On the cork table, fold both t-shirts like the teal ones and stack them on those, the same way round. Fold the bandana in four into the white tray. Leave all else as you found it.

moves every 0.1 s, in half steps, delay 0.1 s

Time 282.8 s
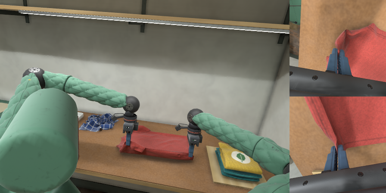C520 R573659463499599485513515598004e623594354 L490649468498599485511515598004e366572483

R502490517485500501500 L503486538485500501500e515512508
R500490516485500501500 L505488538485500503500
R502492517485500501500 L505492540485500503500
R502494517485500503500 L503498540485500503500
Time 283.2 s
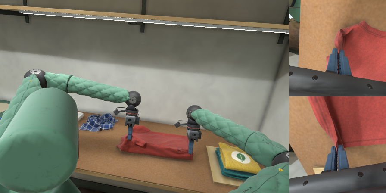C520 R573657468498597474512526596004e619593362 L491646476497597474511526596004e367574484

R502496517485500503500 L505500540485500501500
R500498516485500501500e470508548 L505504538485500501500
R501502515485500501500e467506552 L504510536485500501500
R501502515485500501500 L504512534487500501500
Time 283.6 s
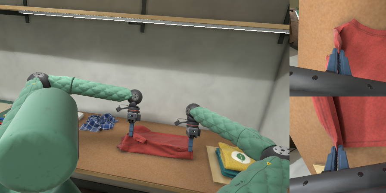C520 R574657472496593463512537592004e614593370 L492648485496593463510537592004e369579486

R501504513487500501500e469508544 L505516532489500502500
R501506513489500502500e470504542 L505518532489500502500e534524512
R504506511492500500500e470500540 L504524528489500502500e532524512
R502508509492500500500e470500538 L502524525491500502500
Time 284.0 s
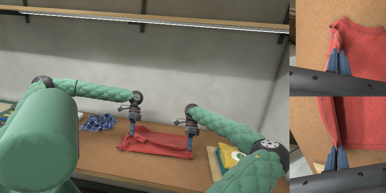C520 R574659475495589455512545588004e609592377 L492652493495589455510545589004e372583488

R502508509494500501500e470500538 L503528521494500501500
R502510509496500501500e474504533 L504530519496500501500
R503512505496500499500e477506527 L503532515496500501500
R501512504e477504527 L503528513
